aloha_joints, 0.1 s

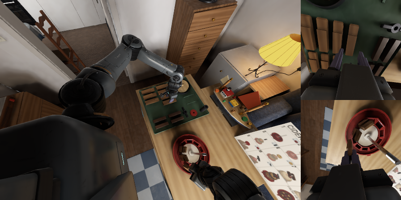R joints 111 19 -127 123 -55 2 66, 357 -101 204, 0 0 -100, 85 52 -1, 11. L joints 73 59 -99 95 -66 -11 125, 447 366 91, 2 0 -100, 1 -100 0, 47. Torso joints 772. Base. Camera 180 59 824, 14 42 -90, 95 -32 0
[1.275, 1.028, -1.732, 1.663, -1.152, -0.197, 2.190, 0.50, 1.937, 0.332, -2.224, 2.151, -0.952, 0.028, 1.159, 0.12, 0.772, 0.000, 0.000, 0.000]

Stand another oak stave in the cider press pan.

[1.239, 0.992, -1.744, 1.598, -1.122, -0.192, 2.176, 0.50, 1.904, 0.307, -2.252, 2.074, -0.925, 0.027, 1.044, 0.00, 0.772, 0.000, 0.000, 0.000]
